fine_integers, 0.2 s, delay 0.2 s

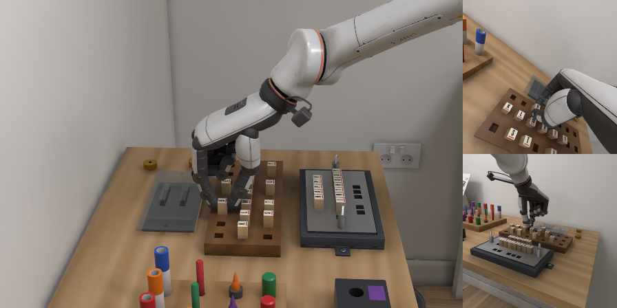R 517 -403 52, 5 -3 -100, 93 -37 6, 1, tips 21 50 177, 23 83 178, 9 62 103, -14 57 91, -30 56 82. Base. Camera 781 586 642, -25 -86 -44, -96 28 -2
51662,-40328,5169,25595,17248,402,77,2127,5046,17659,2269,8271,17810,866,6235,10258,-1380,5702,9144,-3024,5578,8224,0,0,0

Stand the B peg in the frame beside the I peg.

51437,-40244,9024,25596,17246,403,0,2213,6291,17244,2469,7071,17410,923,6238,9596,-1369,5687,8518,-2880,5680,7691,9,-5,1
